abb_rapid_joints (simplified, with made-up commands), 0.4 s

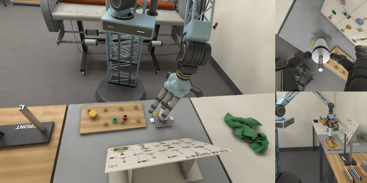R joints -57 46 -35 99 35 47 42, 646 361 177, 0 0 -100, 80 -60 0, 56, tips 0 -41 166, 30 111 167, 0 38 167, -30 113 167. Torso joints 580. Base. Camera 1073 194 701, -66 0 -75, -13 99 11
MoveAbsJ [-56.8,45.6,-35.4,99.2,34.7,46.6,41.8], v10, fine, tool0;
g_MoveTo 55.8;
Set_thumb [0.0,-41.0,165.7];
Set_index [30.3,111.2,167.5];
Set_middle [0.0,38.1,166.9];
Set_ring [-30.3,112.5,167.0];
Set_torso [580.3];
Set_base [0.0,0.0,0.0];

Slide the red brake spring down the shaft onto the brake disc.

MoveAbsJ [-57.5,42.2,-36.8,101.2,34.3,46.9,43.6], v80, fine, tool0;
g_MoveTo 56.2;
Set_thumb [0.0,-40.9,164.7];
Set_index [30.3,124.0,157.1];
Set_middle [0.0,38.7,167.0];
Set_ring [-30.3,123.7,157.5];
Set_base [0.1,0.0,0.0];
